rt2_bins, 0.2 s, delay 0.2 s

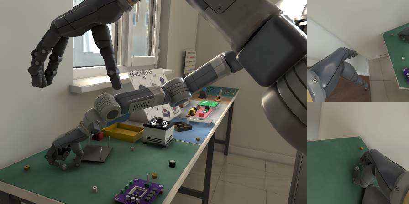R 681 -19 2, 9 1 -100, 99 14 9, 12, tips 17 28 107, 17 66 108, 6 44 74, -10 40 66, -21 39 59. L 528 303 327, 0 0 -100, -100 0 0, 96, tips 15 12 123, 21 -106 124, 4 -106 125, -13 -107 122, -28 -104 102. Base. Camera 402 720 386, 1 -98 -21, -100 -2 5

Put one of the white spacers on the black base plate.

0 128 128 127 128 128 128 222 128 128 128 128 128 128 128 128 128 128 128 128 128 128 128 128 128 128 128 128 128 0 128 128 128 128 128 128 128 128 128 128 128 128 128 128 128 128 128 128
